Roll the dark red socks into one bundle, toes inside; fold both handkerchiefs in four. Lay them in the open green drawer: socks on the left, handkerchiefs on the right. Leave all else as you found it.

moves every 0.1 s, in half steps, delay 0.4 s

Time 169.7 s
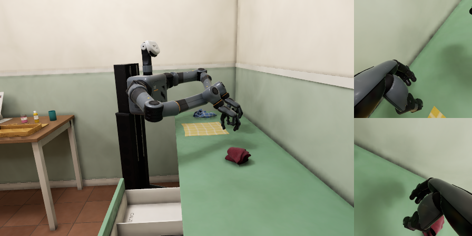C515 R569606566498600501595502470044t517516623i526577625m506577624r487540567e465567525 L587606625498600501405498530044t517484623i526423624m506423625r487460567e543542718

B500500566
B500500557
B500500545
R500500496 B500500532
L500500496 B500500517
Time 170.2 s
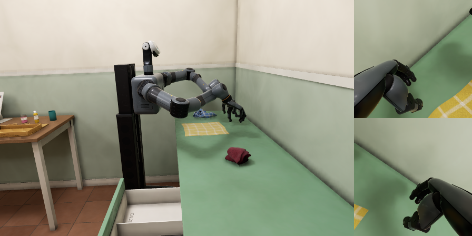C515 R586606605498600500600502496044t517516623i526577625m506577624r487540567e497567538 L588606666498600500400498504044t517484623i526423624m506423625r487460567e521542744

R500500494 B497500505
L500500496 B488500499
B474500498
L494494498 B460500499
B450500500
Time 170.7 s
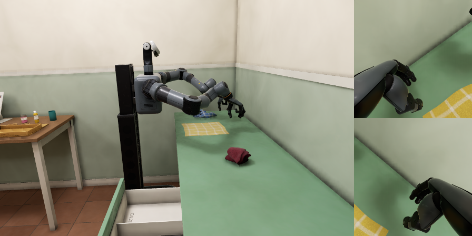C515 R590606625498600500600502509044t517516623i526577625m506577624r487540567e513567548 L584606686498600500400498491044t517484623i526423624m506423625r487460567e505542756

B444500501
B441500500
B443500500
B448500500
B457500500
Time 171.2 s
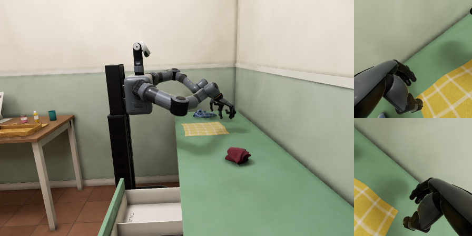C515 R570605623498600500600502509044t517516623i526577625m506577624r487540567e496567547 L565606684498600500400498491044t517484623i526423624m506423625r487460567e490542755

B469500500
B483500500
hold
hold
hold
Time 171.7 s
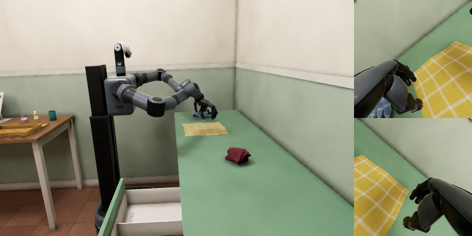C515 R542605622499600500600501509044t517516623i526577625m506577624r487540567e467567546 L537605683498600500400498491044t517484623i526423624m506423625r487460567e460542754

hold
hold
hold
hold
hold
